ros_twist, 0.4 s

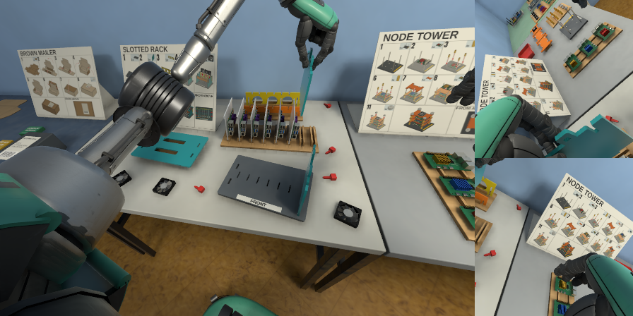R 480 -131 1071, 0 0 -100, 100 0 0, 96, tips 15 -12 123, 21 106 124, 4 106 125, -13 107 122, -28 104 102. L 654 112 1061, 14 4 -99, -26 97 0, 1, tips 15 -38 124, 23 -53 126, 6 -53 125, -10 -42 56, -22 -42 51. Base. Head 28 37. Camera 160 39 1237, 58 38 -72, 46 -88 -9

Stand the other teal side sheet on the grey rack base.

right_twist: {linear: {x: 0.000, y: 0.000, z: 0.000}, angular: {x: 0.00, y: 0.00, z: 0.00}}
right_gripper: {position: 0.096}
right_thumb: {thumb_x: 0.000, thumb_y: 0.000, thumb_z: 0.000}
right_index: {index_x: 0.000, index_y: 0.000, index_z: 0.000}
right_middle: {middle_x: 0.000, middle_y: 0.000, middle_z: 0.000}
right_ring: {ring_x: 0.000, ring_y: 0.000, ring_z: 0.000}
right_little: {little_x: 0.000, little_y: 0.000, little_z: 0.000}
left_twist: {linear: {x: -0.235, y: 0.140, z: 0.002}, angular: {x: -0.06, y: -0.02, z: -0.21}}
left_gripper: {position: 0.000}
left_thumb: {thumb_x: 0.000, thumb_y: 0.000, thumb_z: 0.000}
left_index: {index_x: 0.000, index_y: 0.000, index_z: 0.000}
left_middle: {middle_x: 0.000, middle_y: 0.000, middle_z: 0.000}
left_ring: {ring_x: 0.000, ring_y: 0.000, ring_z: 0.000}
left_little: {little_x: 0.000, little_y: 0.000, little_z: 0.000}
cmd_vel: {linear: {x: 0.000, y: 0.000}, angular: {z: 0.000}}
head: {pan: 0.00, tilt: 0.00}
